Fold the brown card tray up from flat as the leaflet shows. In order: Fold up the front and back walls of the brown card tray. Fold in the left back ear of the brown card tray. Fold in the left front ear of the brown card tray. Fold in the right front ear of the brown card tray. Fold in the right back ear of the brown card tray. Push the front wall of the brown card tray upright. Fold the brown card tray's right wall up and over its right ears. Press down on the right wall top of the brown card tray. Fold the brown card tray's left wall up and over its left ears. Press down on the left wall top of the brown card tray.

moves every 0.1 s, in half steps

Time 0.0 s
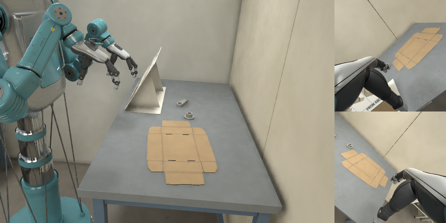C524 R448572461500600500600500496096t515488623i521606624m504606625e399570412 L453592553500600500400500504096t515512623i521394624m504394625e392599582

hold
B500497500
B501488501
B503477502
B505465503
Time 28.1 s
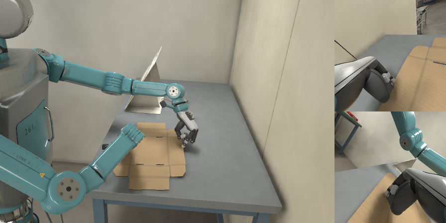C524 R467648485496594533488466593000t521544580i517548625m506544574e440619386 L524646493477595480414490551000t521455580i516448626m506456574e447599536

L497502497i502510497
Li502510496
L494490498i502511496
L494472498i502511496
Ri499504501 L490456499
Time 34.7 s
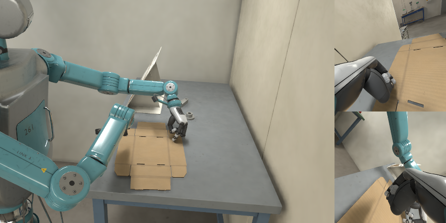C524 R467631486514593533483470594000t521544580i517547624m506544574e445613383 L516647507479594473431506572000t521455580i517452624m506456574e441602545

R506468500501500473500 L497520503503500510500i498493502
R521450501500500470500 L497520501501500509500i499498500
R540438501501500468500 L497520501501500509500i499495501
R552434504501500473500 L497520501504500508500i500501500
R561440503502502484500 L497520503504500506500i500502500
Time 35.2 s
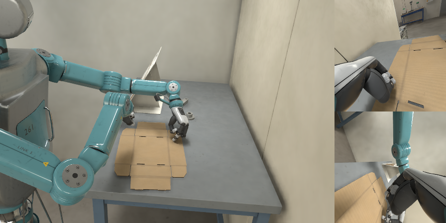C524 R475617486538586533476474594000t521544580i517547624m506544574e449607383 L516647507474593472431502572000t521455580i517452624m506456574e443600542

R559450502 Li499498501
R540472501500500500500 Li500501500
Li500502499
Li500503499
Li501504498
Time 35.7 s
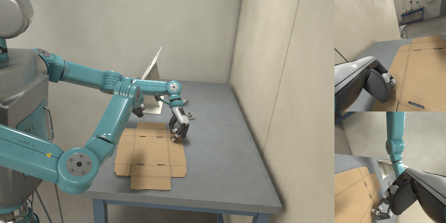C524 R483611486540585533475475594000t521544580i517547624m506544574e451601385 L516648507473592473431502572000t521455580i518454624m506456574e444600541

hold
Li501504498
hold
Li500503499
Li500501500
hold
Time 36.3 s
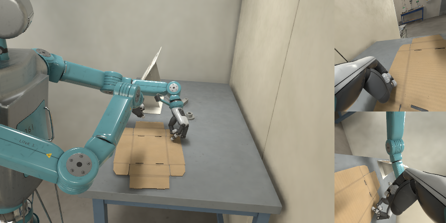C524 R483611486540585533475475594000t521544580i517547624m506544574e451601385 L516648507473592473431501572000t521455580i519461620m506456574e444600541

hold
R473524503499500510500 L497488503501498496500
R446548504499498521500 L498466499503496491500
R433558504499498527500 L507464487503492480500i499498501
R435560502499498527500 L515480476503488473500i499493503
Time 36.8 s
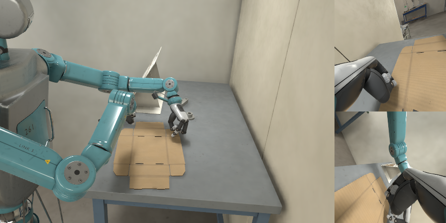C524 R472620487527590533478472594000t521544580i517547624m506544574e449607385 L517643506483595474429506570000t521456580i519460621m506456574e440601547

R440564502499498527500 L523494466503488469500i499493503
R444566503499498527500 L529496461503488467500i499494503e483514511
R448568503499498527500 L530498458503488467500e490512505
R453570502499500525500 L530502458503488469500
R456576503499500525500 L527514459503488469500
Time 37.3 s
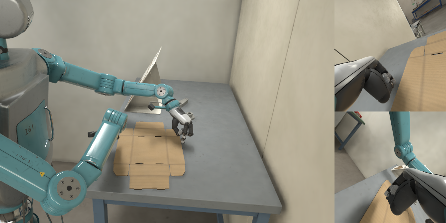C524 R457638487504594533485468594000t521544580i517547624m506544574e442617384 L525643496513596477426525562000t521455580i517452624m506456574e436605549

R461574503498498523500 L524524464504490470500
R476548502499498515500 L514520478503494480500
hold
hold
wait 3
R501498498 L497500501
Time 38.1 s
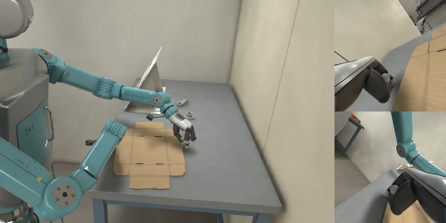C524 R453646488496595532487467594000t521544580i517547624m506544574e438622384 L528646492525595479427532560000t521455580i517452624m506456574e435609547

hold
hold
hold
R504512499 L492512497
R511520500500502500500 L484520497
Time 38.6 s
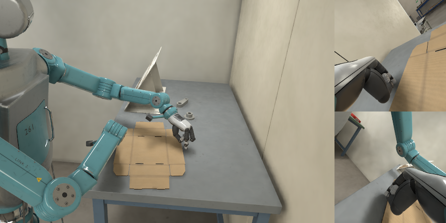C524 R454647487496595532487468594000t521544580i517547624m506544574e438622384 L527648492525595479427532560000t521455580i517452624m506456574e434609548

R518516502 L478516496
R520504503501500498500 L477504498499500502500
R513502500501500485500 L485502501499500515500
R507500498500500470500 L496500499498500529500
R503498497501500462500 L501498498499502540500i500504499
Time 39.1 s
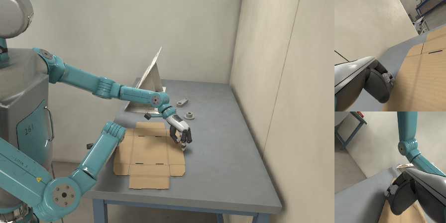C524 R456648488508594533483469593000t521544580i517547624m506544574e437623384 L523648492513597478423523559000t521455580i516446626m506456574e434609548

R501496498502502458500i500502501 L501496498498502542500
R496496499501502460500 L500498500499500540500i501506498
R498492499503500461500i499502501 L501496498499500540500
R498490499502500465500 L501492498500502536500
R501488498503500469500 L501490498499502532500i502510497
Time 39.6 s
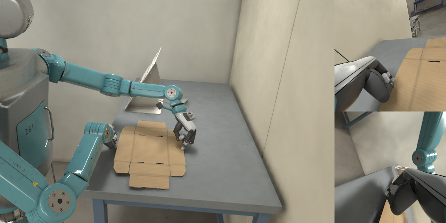C524 R457646487539586534474475593000t521544580i517548625m506544574e435625380 L523646492480595477420497560000t521455580i517449625m506456574e445601538

R503492499500500481500 L499494497500500519500i502511497
Ri500501500 Li500503499
Ri500501500 Li500499500
L500498500
Ri500502501
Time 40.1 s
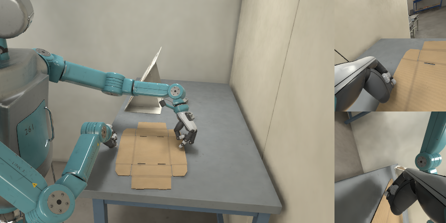C524 R457645487543583534472476593000t521544580i518546624m506544574e434626380 L523646491475594477420493559000t521455580i518453624m506456574e447599535

Ri500502501 Li499498501e502492505
Le503482510
Le504476512
Li500501500e505476510
Le506476508
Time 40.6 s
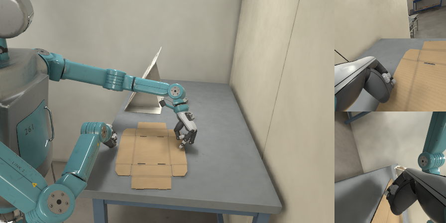C524 R457645488543583534472476593000t521544580i518548625m506544574e434626380 L523646491475594477420493559000t521455580i517452625m506456574e448594537

Le506476508
hold
hold
hold
R499500508499500515500 L493500513500498500500
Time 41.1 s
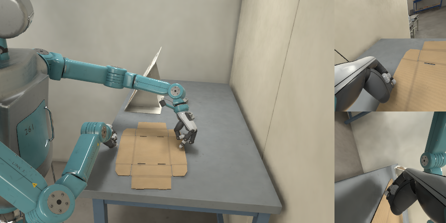C524 R457645488542584534472476593000t521544580i518548625m506544574e434626380 L522646491475594477420493559000t521455580i517453624m506456574e449591538

R500502519498502529500 L489498524503496499500
R500502523498502535500 L487498531505494498500e481490540
R500502523500500536500 L485498529505494498500
R501500522500500536500 L487496529503492497500
R500500523498500535500 L487498529503494499500
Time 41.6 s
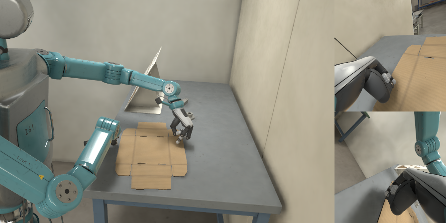C524 R456646493517593533481470593000t521544580i518548625m506544574e437623387 L520645498478595479417493555000t521455580i517453624m506456574e444590547

R500502523498500535500 L487498531504494499500
R501504520499502533500 L486500527504494499500
R500510513499502521500 L488510517503496499500
R501516504 L489524507
R506514500 L494526500
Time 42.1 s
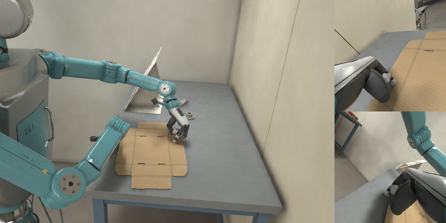C524 R455648497496595532488468594000t521544580i518548624m506544574e438622393 L516647504480596480414493551000t521456580i517453624m506456574e440590552

R511506500 L498520499
R519504500500500500500i499500500 L498520499
R523504500501500498500
R517504500499500485500
R508502501501500468500
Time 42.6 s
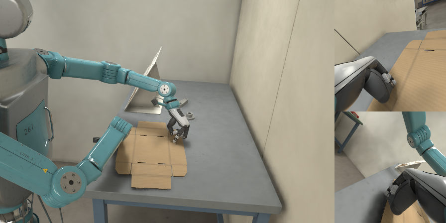C524 R458648497502595533486468594000t521544580i517548624m506544574e439621394 L517648504481596480414493551000t521456580i518455624m506456574e440591552

R506502500501500460500e502500482 Li499496501
R507500498501502460500
R507498498501502460500
R507496498501500460500i500501500
R504492499502500465500 Li499495502
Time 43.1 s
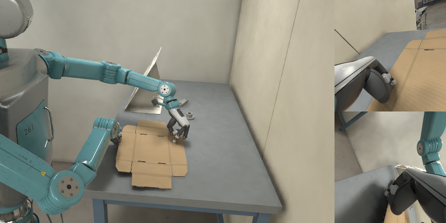C524 R459647497534588534475474593000t521544580i517547624m506544574e438623390 L517648504481596480414493551000t521456580i518455623m506456574e440591552

R506488500503500469500 Li499494502
R506490500500500481500i499503501 Li499494502
Rt500501500i499503501 Li499493502
Ri499503501 Li499493502
Ri499503501 Li499492502
Ri499503501
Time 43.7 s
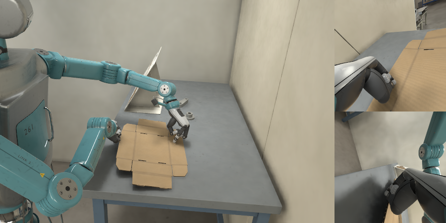C524 R460646497543583534473476593000t521544580i517547624m506544574e437624389 L517648504481596480414493551000t521456580i518455624m506456574e440591552

R508488501
R511464500
R516440502 Li498491503
R525428502
R535422502
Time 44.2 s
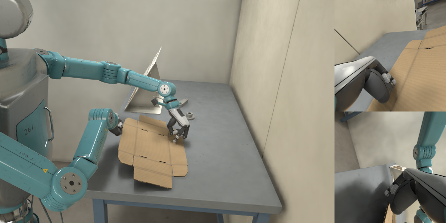C524 R462635497543583534473476593000t521545580i517549625m506544574e441619390 L517647504481596480414493551000t521456580i518454624m506456574e440591552

R544422503 Li498490503
R554424502 Li498489503
R561428503
R563436503
R563448503t500499500 Li498489503
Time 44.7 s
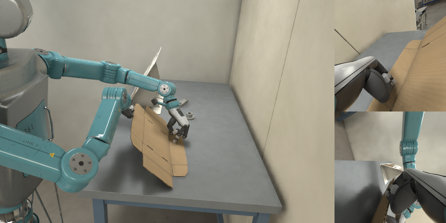C524 R474616497543583534473476593000t521545580i517549625m506544574e449606394 L517647504481596480414493551000t521456580i517453624m506456574e440591552

R550462503i499500500
R530482500 Li498489503
Ri500499500
hold
hold
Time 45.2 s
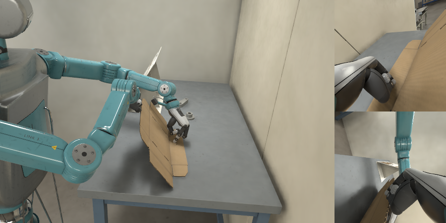C524 R480611498544583534473476593000t521544580i517549625m506544574e451601395 L517647504481596480414493551000t521455580i517453624m506456574e440591552

R479524499
R453548496
R438566495i500499500 L498516499
R440574496 L499512497
R444582497501500504500 L501506496
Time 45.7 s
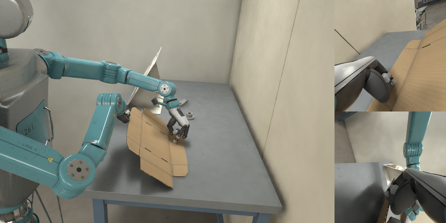C524 R467625497544583534473476593000t521544580i517547624m506544574e446611392 L517647504480596480414493551000t521455580i517453624m506456574e440591552

R448584498501500509500 L499498497
R453582500500500517500 L499488497
R461574497498500525500 L501478496501500498500i499491502
R480542484497500531500 L514460484501500485500i500498500
R504510472499500533500 L529452472501500473500i500501500
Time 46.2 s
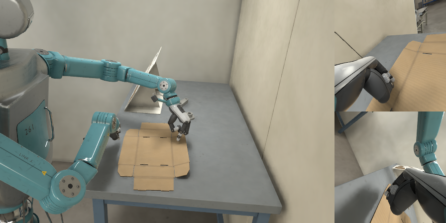C524 R458642495526591533479472594000t521544580i517547624m506544574e439621389 L519641502486597481414498551000t521455580i516445627m506456574e440589553

R539502463499500533500 L548464462501500468500i501506499e510488491
R564512459498500535500 L558488461501500468500i501506498
R563526465500500536500 L548516466502500471500i501506498
R545532476501500534500 L528538474501500475500
R521532488498500523500 L509544486500500481500i500501500
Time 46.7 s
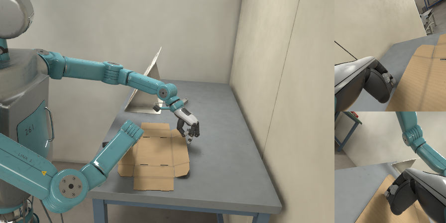C524 R469647486498594533488467594000t521544580i517547624m506544574e442618386 L530643493511598482416519551000t521455580i517452624m506456574e443590549

R506528496 L497542497500500489500
R500518500 L496528501
Ri500502501
hold
Ri500503501
Ri499503501
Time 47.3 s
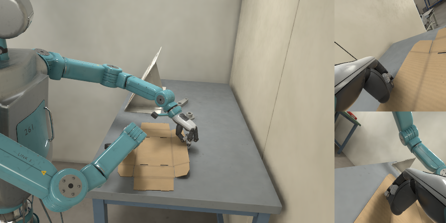C524 R470648486496594533489467594000t521544580i518547624m506544574e442618387 L530647493514597482417522551000t521455580i517452625m506456574e442594549

L499502497500500506500
L494506492500502517500
L489498490499504525500
Ri499503501 L486484493499502527500
R500516500498500499500 L484464497499500525500
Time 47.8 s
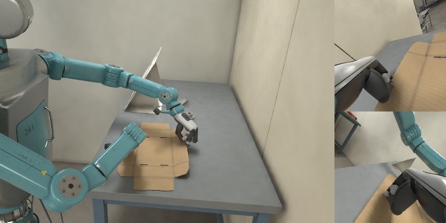C524 R470648486496594533488467594000t521544580i517547624m506544574e442618387 L527646492499598481415509552000t521455580i517449625m506456574e444592546

Ri499504501 L484448497500500523500i501504499
L478430496499500521500e509454503
L467416499500500519500i501505499
R500516500i499505502 L453410500499500515500
L441412498
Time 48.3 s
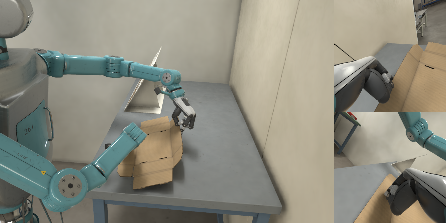C524 R470648486496594534488466593000t521544580i517547624m506544574e441618387 L519627491483597481415495552000t521455580i518452624m506456574e445581548

L428416500
L417422500499502502500i500502499
L430444500
L464476500i500501500
L510508501e506496494
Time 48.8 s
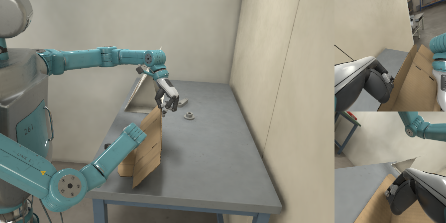C524 R469648486496594534488466593000t521544580i517548624m506544574e441618387 L503611491482596481415494552000t521456580i517454624m506456574e437575559

L552536502e528508470
R501514498 L576558502e538520454
R501510496498502499500 L580572503
R501506496 L565570502500500494500i500499500
R501502498498502499500i499503501 L544560501501500485500
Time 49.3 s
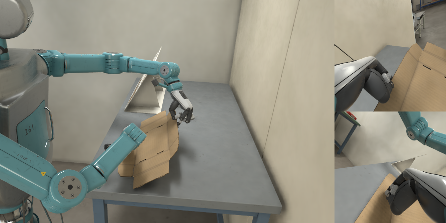C524 R470648485496594534489466594000t521544580i517550625m506544574e441618386 L518624491481596481415494553000t521456580i518454624m506456574e445580549

R500498500i499503501 L532550501501498479500i499499500
R500494500i500501500 L527548503502498477500
R500486500i500498499 L525556501501500473500
R498478499i501496499 L529572502501500467500
R489466500500500494500i501496499 L529568502499500466500i500498501
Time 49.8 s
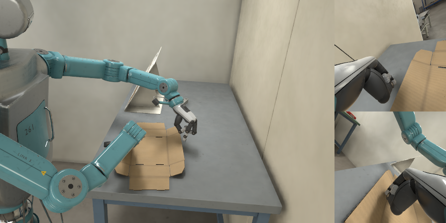C524 R470645485497594533490467594000t521544580i517550625m506544574e442617386 L527639491503598482416512553000t521456580i518454624m506456574e443589549

R481454500499500485500i500497499 L527544501501500468500
R467458499500500483500i500499500 L522522499500500477500
R448478498 L515516499
R445506499 L508514501
R458530500 L504506499
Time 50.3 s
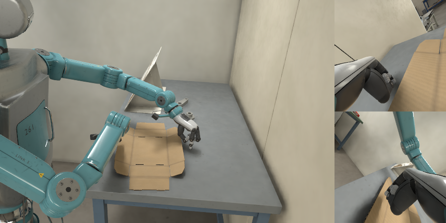C524 R460638485505594533487468594000t521544580i517547624m506544574e442617381 L532646491519596481419526553000t521456580i518452624m506456574e442595548

R477542500
R496546501
R504536499
R504518499
hold
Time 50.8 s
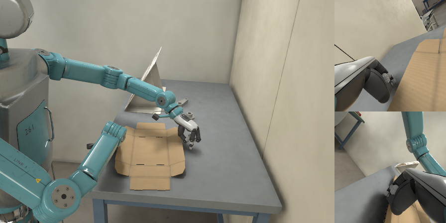C524 R458647485505594533487468594000t521544580i517547624m506544574e438621381 L532647491519596481419526553000t521456580i518452624m506456574e442595547

hold
hold
R496504505500498500500 L472506494500498500500e488492521
R494506511 L449510488500496500500
R497500509500498500500 L453502490
